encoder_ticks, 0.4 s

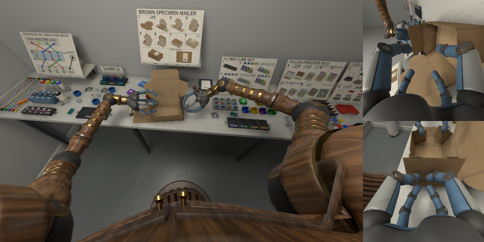R joints 59 72 -103 96 119 -50 66, 674 -123 98, 3 79 -62, 69 -47 -56, 29, tips 0 -24 179, 24 0 178, 0 24 179, -24 0 179. L joints 52 47 -76 78 120 -72 -43, 715 96 129, -1 -97 -25, -65 19 -74, 90, tips 0 56 179, 53 0 179, 0 -53 179, -56 -7 179. Torso joints 380. Base. Head -8 56. Camera 103 -10 763, 56 -8 -82, -14 -99 0
2715,2868,877,3139,3399,1480,2801,29,0,-24,179,24,0,178,0,24,179,-24,0,179,2643,2586,1184,2941,3411,1229,1564,90,0,56,179,53,0,179,0,-53,179,-56,-7,179,380,0,0,2048,1958,2680

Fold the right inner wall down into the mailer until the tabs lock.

2716,2869,877,3143,3398,1482,2803,29,0,-24,179,25,0,178,0,24,179,-24,0,179,2628,2580,1186,2911,3427,1210,1561,46,0,35,172,24,0,169,0,-25,169,-24,0,168,379,0,0,2047,1958,2680
